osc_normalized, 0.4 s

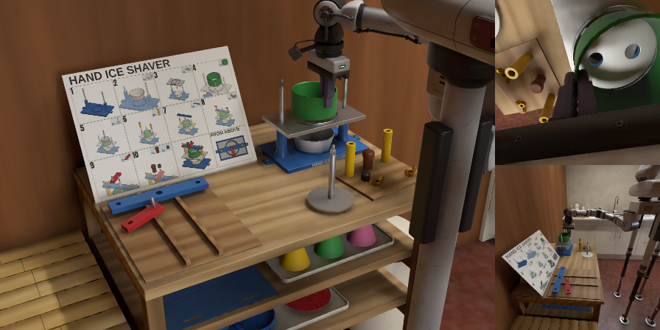R 763 -63 157, 0 0 -100, 100 4 0, 4. Camera -430 697 740, 80 -36 -47, -43 -90 -2

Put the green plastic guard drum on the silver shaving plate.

[-0.003, -0.001, -0.062, 0.000, 0.000, 0.000, 1.00]
